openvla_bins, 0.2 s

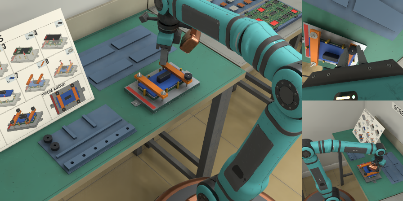R 44 -142 1510, -7 73 68, 21 -66 72, 25. Camera 984, 6 -73 -68

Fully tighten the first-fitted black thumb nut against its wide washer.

128 127 128 128 129 128 36
